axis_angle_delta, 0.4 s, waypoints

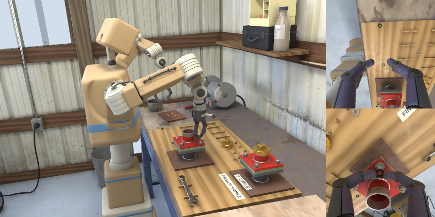R 398 -106 151, 0 0 -100, -71 -70 0, 13, tips 0 -16 130, 0 13 131. L 300 297 241, 0 0 -100, 100 0 0, 27, tips 0 22 146, 0 -21 147. Base. Camera -5 -1338 740, 17 93 -32, 98 -20 -7

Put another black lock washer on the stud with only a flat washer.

right position: 0.0 0.0 -1.8; rotation: 0.58 -0.81 0.05 0.1; gripper: 0.0; thumb: 0.0 0.5 -0.3; index: 0.0 -0.8 -0.4
left position: 0.0 0.0 0.0; gripper: 2.7; thumb: 0.0 0.0 -0.1; index: 0.0 -0.1 0.0
base: 0.0 0.0 0.0
